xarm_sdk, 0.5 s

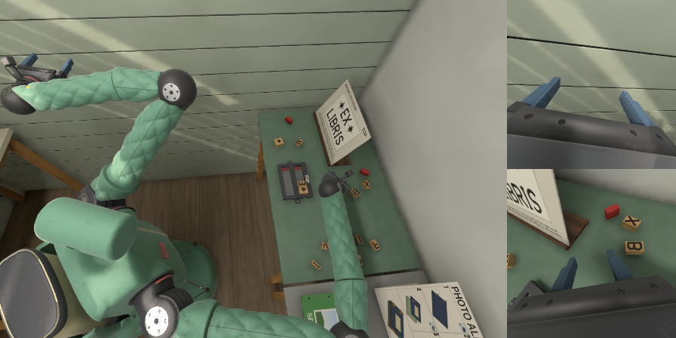R 944 -272 950, 75 10 -66, 13 -99 0, 56. L 241 669 1346, 67 74 -7, 73 -67 -10, 110. Base. Camera 298 -349 1947, 32 33 -89, 76 -65 4
right.set_servo_cartesian([943.8, -271.7, 950.4, -179.9, -48.9, 7.2])
right.set_gripper_position(431)
left.set_servo_cartesian([240.7, 669.0, 1345.6, -123.8, -82.8, -8.7])
left.set_gripper_position(850)
base.move(0.0, 0.0, 0.0)

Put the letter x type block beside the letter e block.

right.set_servo_cartesian([998.8, -315.9, 950.3, -179.8, -49.3, -15.0])
left.set_servo_cartesian([240.4, 669.4, 1345.3, -124.3, -82.8, -8.2])
